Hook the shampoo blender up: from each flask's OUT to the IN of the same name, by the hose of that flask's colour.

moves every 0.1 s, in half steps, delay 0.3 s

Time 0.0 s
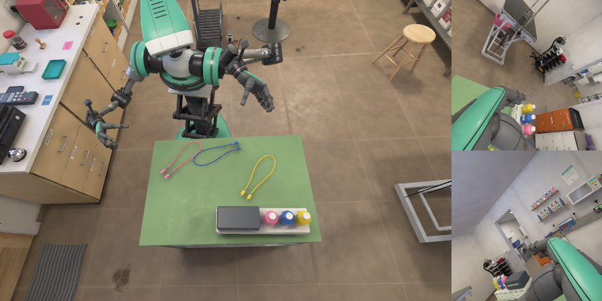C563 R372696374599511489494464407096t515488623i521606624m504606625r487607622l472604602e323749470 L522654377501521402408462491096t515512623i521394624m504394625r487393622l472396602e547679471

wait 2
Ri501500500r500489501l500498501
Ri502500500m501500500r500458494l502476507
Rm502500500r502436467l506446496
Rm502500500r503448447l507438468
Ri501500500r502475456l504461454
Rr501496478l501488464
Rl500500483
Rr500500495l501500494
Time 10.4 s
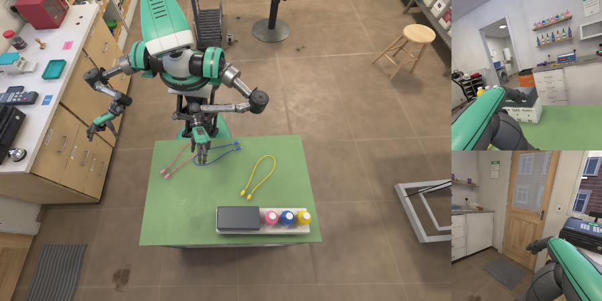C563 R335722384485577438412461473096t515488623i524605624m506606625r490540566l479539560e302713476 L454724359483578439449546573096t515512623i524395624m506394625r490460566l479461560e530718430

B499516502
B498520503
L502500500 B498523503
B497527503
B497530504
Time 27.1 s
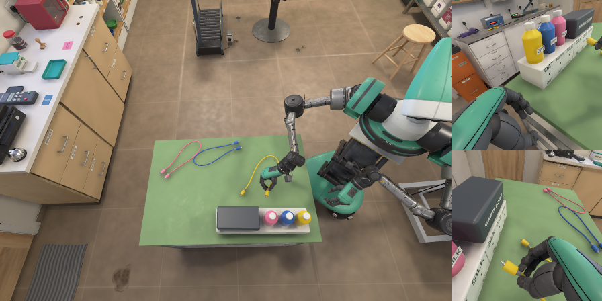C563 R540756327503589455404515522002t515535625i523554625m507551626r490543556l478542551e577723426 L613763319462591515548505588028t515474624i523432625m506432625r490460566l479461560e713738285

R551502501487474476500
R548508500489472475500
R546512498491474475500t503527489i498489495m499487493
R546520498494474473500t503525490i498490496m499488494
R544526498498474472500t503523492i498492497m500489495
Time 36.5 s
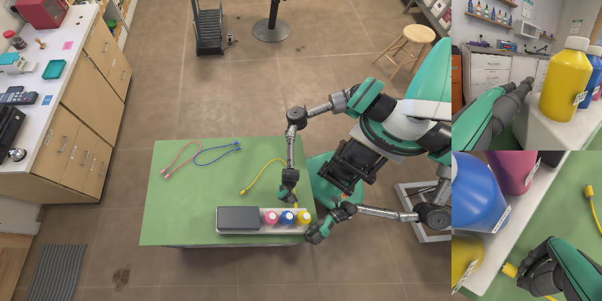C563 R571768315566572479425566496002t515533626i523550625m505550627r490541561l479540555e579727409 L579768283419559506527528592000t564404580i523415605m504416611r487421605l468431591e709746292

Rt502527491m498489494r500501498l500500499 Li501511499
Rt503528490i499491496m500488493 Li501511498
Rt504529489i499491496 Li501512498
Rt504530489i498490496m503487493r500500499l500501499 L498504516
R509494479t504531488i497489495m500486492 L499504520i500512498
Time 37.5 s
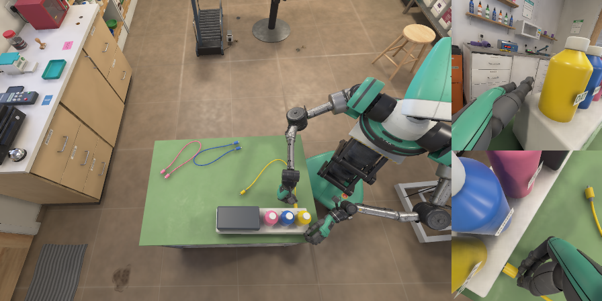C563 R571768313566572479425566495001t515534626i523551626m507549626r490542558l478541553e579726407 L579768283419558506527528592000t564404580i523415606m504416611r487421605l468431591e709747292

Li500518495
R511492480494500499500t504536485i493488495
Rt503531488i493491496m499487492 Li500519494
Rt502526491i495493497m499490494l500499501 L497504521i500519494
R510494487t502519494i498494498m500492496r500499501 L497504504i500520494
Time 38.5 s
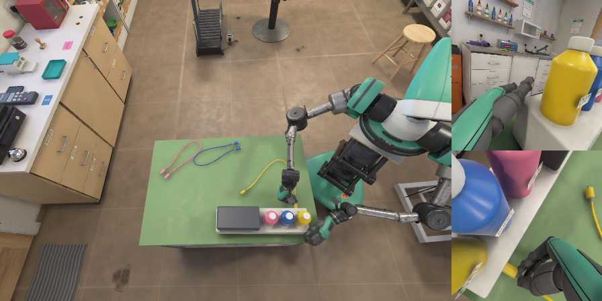C563 R571768314566572478426567495001t515534626i524551626m506550627r490542558l478541552e579726408 L578768281419558507528527592000t564404580i524422604m504416611r487421605l468431591e709746292

Rt501518495i498493498 Li499506498
Rt500519494i497492497m498491495 Li499505499
Rt500515496i498494498m498492496 Li499504499
Ri498494498l501500501 Li499503500
R504498501 Li499501500
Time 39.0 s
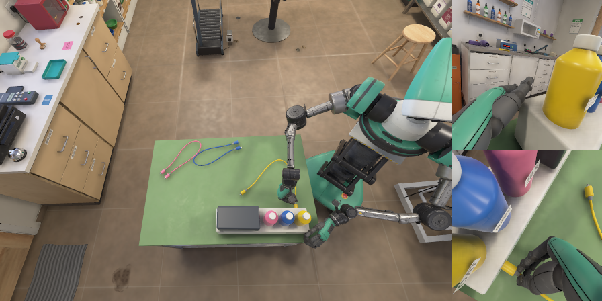C563 R571768314566572477425566495002t516535626i525552626m508551627r490541561l478540555e578726410 L578769279419559507528527592000t564404580i524427603m504416611r487421605l468431591e709746292

R502498502t500509497i499499499m500498497r500499501l500500502 L502500500i499500500
Rt500498498i501511501m500509498r500499503 L503500492i500499500
R498498502t500491498i501513499m500516498r500498503l500499503 L514496482i500498501
R495494505t499489499i500517500m499516499r500499503 L530490480i501495501
R487480508i499510499m500510500l500500502 L551484487i501495501e547488477
R482466515t500496500i499504500l500500501 L564476499
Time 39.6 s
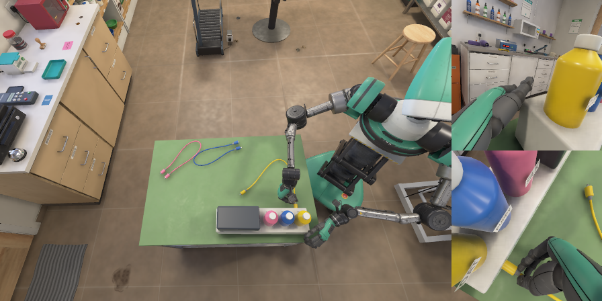C563 R571768315566572477426567495006t516535625i524557627m507556626r490540563l478540557e579726410 L579769279419559508529528592000t564404580i522426603m504416611r487421605l468431591e709746292

R477450527r500501501 L563460520
R477440537499498504500 L555448537500500498500i500499500
R482440533496492513500 L553438531496498497500
R490448519493486521500 L556436511491496493500e540466479
R497454508492482527500 L562434482486494488500e543452474
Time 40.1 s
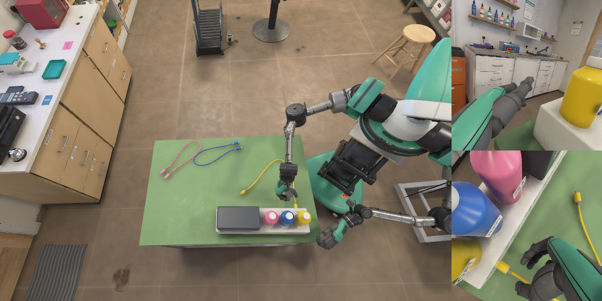C563 R567760319566572477425566495028t515525625i524568626m507569625r490540566l478539559e577724412 L592762279419559507528528592000t564404580i523420604m504416611r487421605l468431591e721744287

R498458502490482532500 L565436461484492484500e545448474
R498460502488482532500 L566436449481492482500e547448477
R499460504488480532500 L566436449481492482500e548450481
R499458504488480532500 L566434447481490482500e547446486
R501462504488480532500 L567436447480490483500
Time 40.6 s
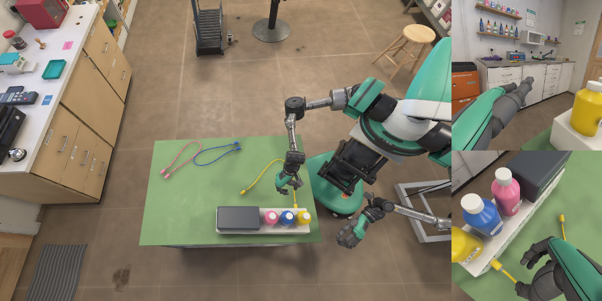C563 R564748322552583480415548480028t515525625i524568626m507569625r490540566l478539560e576719419 L608747276425566496526535590000t564404580i523420604m504416611r487421605l468431591e732735282

R500462502488480532500 L569434446480490483500
R501464504490482532500 L567438447480490483500
R499462504490482532500 L566438447480490483500
R499462504488482532500 L566440447481490482500
R499462504488480532500 L566438449481490482500
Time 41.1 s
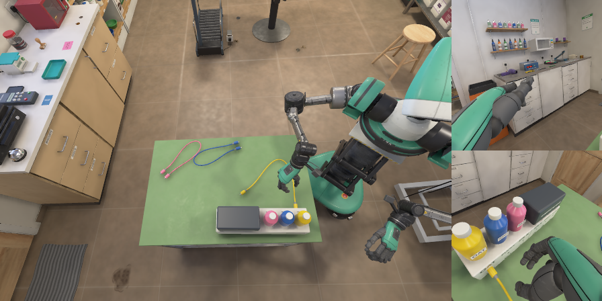C563 R563738323530593478410520461028t515525625i524568626m507569625r490540566l478539560e575716425 L626731262437574478524546585000t564404580i523420604m504416611r487421605l468431591e745722279

R501462504488480532500 L568436449481490482500
R499462504488480532500 L567436447482490484500e544462512
R499464504488480532500 L566440447484492488500
R499464504488480532500 L555450456489494491500
R499464506488482532500 L540464468
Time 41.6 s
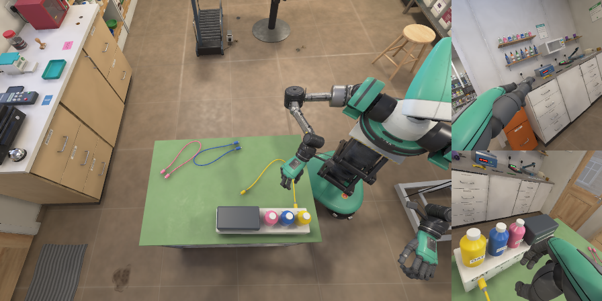C563 R562729324507596472417490445028t515525625i524568626m507569625r490540566l478539560e575714432 L643715248451578460525556579000t564404580i523420604m504416611r487421605l468431591e756713280

R499464506488482532500 L522480483
R499466504490482532500 L507492493
R499466504490480532500
R499464504488480532500
R497462506488482530500
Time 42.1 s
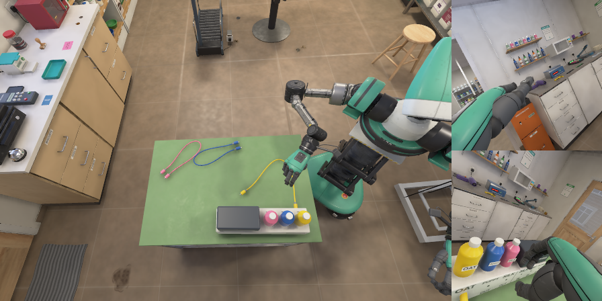C563 R561719325486591462434462435028t515525625i524568626m507569625r490540566l478539560e577712440 L654706239456577454525560576000t564404580i523420604m504416611r487421605l468431591e764707283

R497462506490484528500
R497462504492488519500
R496466503495492511500
R496476501
hold
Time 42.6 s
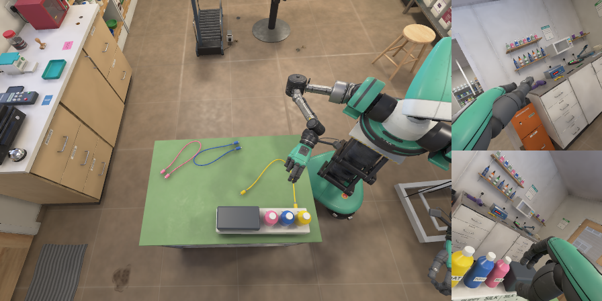C563 R560710326470581450458442430028t515525625i524568626m507569625r490540566l478539560e579710448 L654706239456577453525560576000t564404580i523420604m504416611r487421605l468431591e764707283

R500500500500500500500
hold
R500500502
B495497503
B486492508
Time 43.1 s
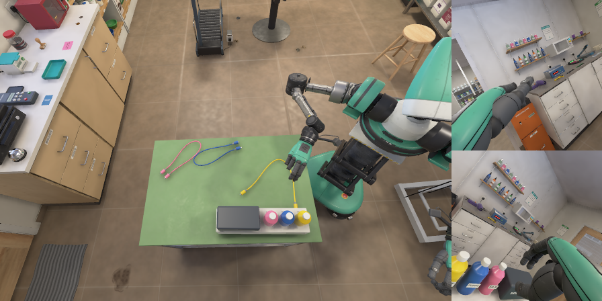C563 R559706326469580448461440430028t515525625i524568626m507569625r490540566l478539560e579709449 L654706239457577453525560576000t564404580i523420604m504416611r487421605l468431591e764707283

B476485514
L504492512 B467479519
B459474524
B454470527
B451469529
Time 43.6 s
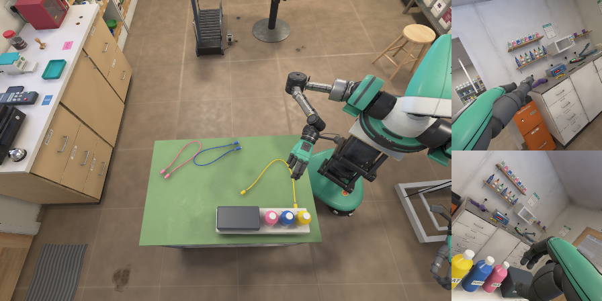C563 R562706329470580448463440429028t515525625i524568626m507569625r490540566l478539560e580709452 L659707244458577453523560577000t564404580i523420604m504416611r487421605l468431591e767707290

B451469529
B453470528
B458472525
B464477521
B472482517
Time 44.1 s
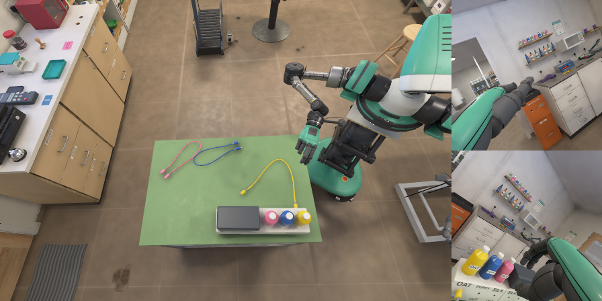C563 R573706345475580445470440426028t515525625i524568626m507569625r490540566l478539560e579709468 L678706271463577448515560578000t564404580i523420604m504416611r487421605l468431591e781707325

B481488511
B491494506
B498497502
B500493502
B500486503
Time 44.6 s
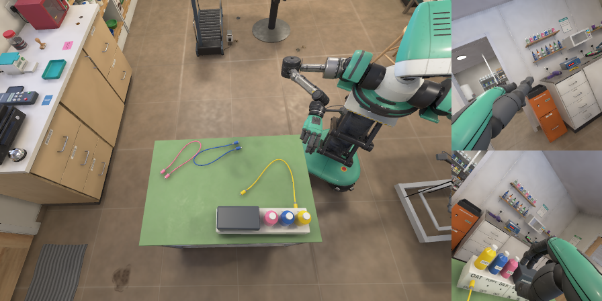C563 R579706356479580443475439425028t515525625i524568626m507569625r490540566l478539560e577709480 L689705288466577446511560579000t564404580i523420604m504416611r487421605l468431591e789707351

B499480505
B498474506
B498468507
B498462509
B499458511
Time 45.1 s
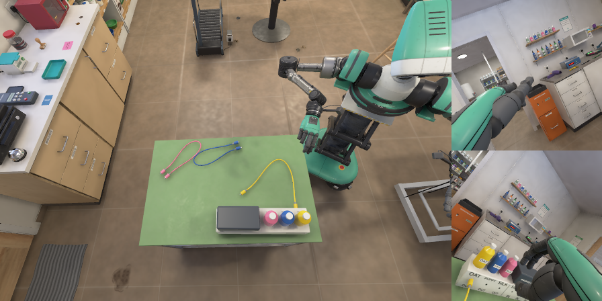C563 R575706357479580443476440424028t515525625i524568626m507569625r490540566l478539560e572709481 L686706290466577446510560579000t564404580i523420604m504416611r487421605l468431591e786707355

B498453512
B498449512
B498445513
B498442515
B498439516
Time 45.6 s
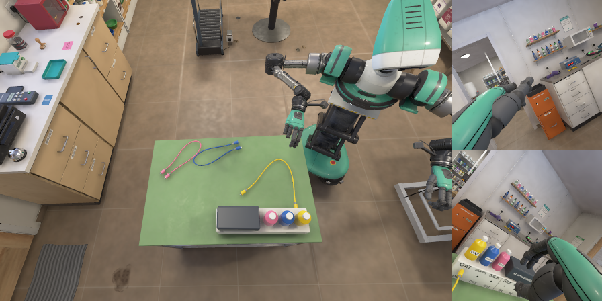C563 R561706364481580443478440423028t515525625i524568626m507569625r490540566l478539560e555709488 L674706301468577445507560580000t564404580i523420604m504416611r487421605l468431591e772707369

B498437516
B498435515
B497434516
B497434516
B498434517
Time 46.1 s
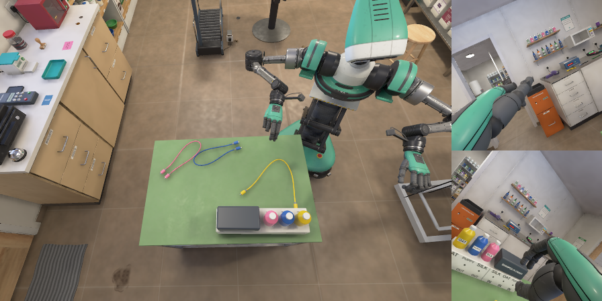C563 R540706373484580442483440422028t515525625i524568626m507569625r490540566l478539560e528709496 L656706317471577443503560580000t564404580i523420604m504416611r487421605l468431591e751707388

B498435516
B498436516
B498438515
B498440515
B498444514
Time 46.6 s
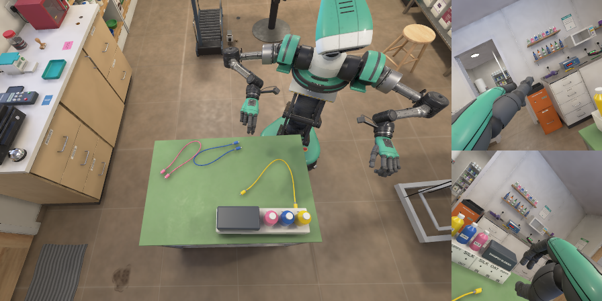C563 R516706382488580441487440421028t515525625i524568626m507569625r490540566l478539560e497709504 L635706332475577441498560580000t564404580i523420604m504416611r487421605l468431591e726707409

B498447513
B498451512
B498456511
B498461510
B499466508
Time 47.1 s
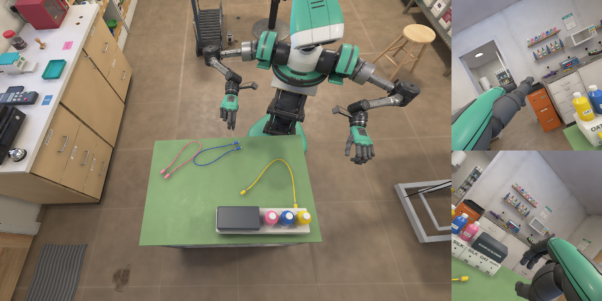C563 R495706388491580440491440421028t515525625i524568626m507569625r490540566l478539560e469709509 L616706345478577440494560580000t564404580i523420604m504416611r487421605l468431591e703707427

B499471507
B499477506
B499483504
B499490502
B500496501
